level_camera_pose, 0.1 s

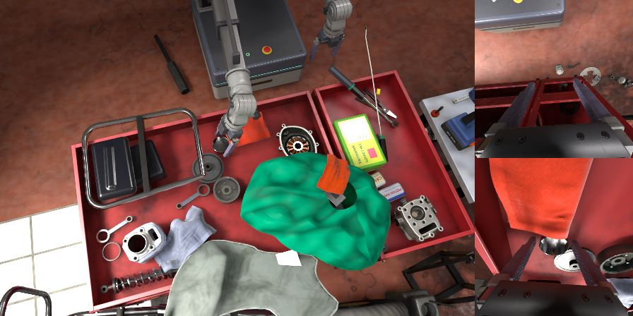R -47 1130 471, -30 95 -12, 36 0 -93, 74. L 342 1143 854, 0 100 0, 97 0 26, 80. Camera 1150, 0 94 35, 100 -1 0
R488783368470595488536500407074 L585786463500600500597500526080

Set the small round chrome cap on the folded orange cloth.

R488783368470595488536500407068
